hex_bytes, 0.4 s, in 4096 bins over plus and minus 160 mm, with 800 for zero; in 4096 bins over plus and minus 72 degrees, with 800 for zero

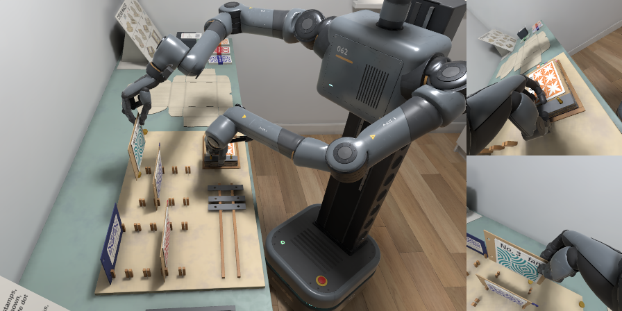R -256 573 818, 1 96 -28, -100 -1 -6, 0, tips 17 39 123, 24 54 125, 6 54 124, -14 42 56. L -22 774 886, 3 100 1, 26 0 -96, 6, tips 17 -30 108, 25 -61 109, 6 -45 64, -14 -43 57. Base. Camera 814, 2 65 76, 100 -3 0

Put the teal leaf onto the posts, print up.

78880D7718A27EE83FFFF800800800800800800800800800800800800800800800800800800EC77F285081D8007B581A800800800800800800800800800
